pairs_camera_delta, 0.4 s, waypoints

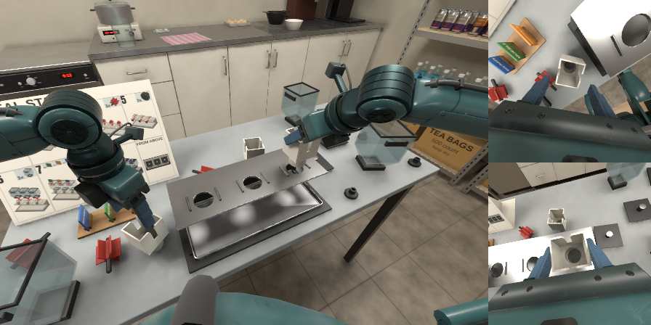R 135 -63 483, -28 15 95, 90 -30 32, 61. L -219 99 404, 0 74 67, 89 30 -34, 74. Base. Camera 483, 0 -74 -67

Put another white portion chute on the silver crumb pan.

R: position x=-1 y=+3 z=+1 rotation rx=+0.0 ry=+0.0 rz=+0.7 grip=-4 | L: position x=+2 y=+4 z=+7 rotation rx=+0.1 ry=-0.1 rz=+0.1
